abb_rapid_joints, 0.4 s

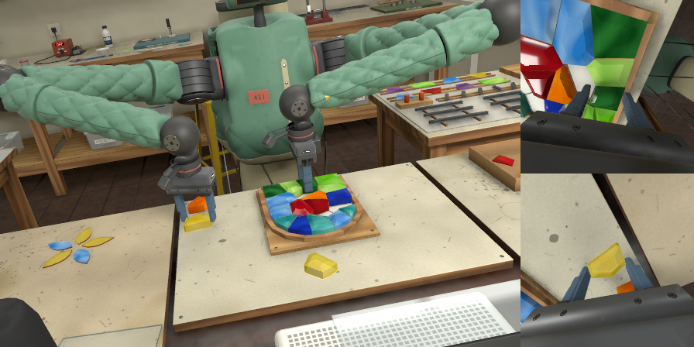R joints 119 60 -122 130 -83 76 85, 585 -267 826, 0 0 -100, -33 -94 0, 62. L joints 108 32 -106 131 98 -75 6, 520 12 834, -1 0 -100, -100 0 1, 58. Torso joints 479. Camera 1546 -165 1371, -90 6 -43, 13 98 -13
T_ROB_R: MoveAbsJ [118.7,59.6,-121.9,130.1,-83.5,75.7,85.2], vmax, fine, tool0;
T_ROB_R: g_MoveTo 62.4;
T_ROB_L: MoveAbsJ [108.2,32.0,-106.1,131.2,97.6,-75.3,6.1], vmax, fine, tool0;
T_ROB_L: g_MoveTo 58.4;
Set_torso [479.5];

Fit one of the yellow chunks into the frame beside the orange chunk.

T_ROB_R: MoveAbsJ [121.1,59.4,-120.2,131.3,-81.0,78.0,85.3], vmax, fine, tool0;
T_ROB_R: g_MoveTo 52.6;
T_ROB_L: MoveAbsJ [110.4,32.3,-104.8,130.3,100.1,-76.3,7.3], vmax, fine, tool0;
